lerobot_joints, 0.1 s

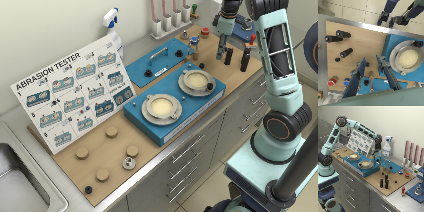R joints 1 28 -38 100 20 60 108, 446 -240 163, -2 1 -100, -44 90 2, 40. Torso joints 425. Base. Camera -91 670 1002, 46 -46 -76, -70 -72 1
{"j1.pos": 0.6, "j2.pos": 28.0, "j3.pos": -38.4, "j4.pos": 99.8, "j5.pos": 19.6, "j6.pos": 60.2, "j7.pos": 108.2, "grip.pos": 29, "t1.pos": 425.3, "forward.pos": 0.0, "left.pos": 0.0, "turn_left.pos": 0.0}

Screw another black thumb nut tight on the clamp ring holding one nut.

{"j1.pos": 9.1, "j2.pos": 33.6, "j3.pos": -33.9, "j4.pos": 90.3, "j5.pos": 19.9, "j6.pos": 62.8, "j7.pos": 91.2, "grip.pos": 29, "t1.pos": 425.3, "forward.pos": 0.0, "left.pos": -0.2, "turn_left.pos": 0.0}
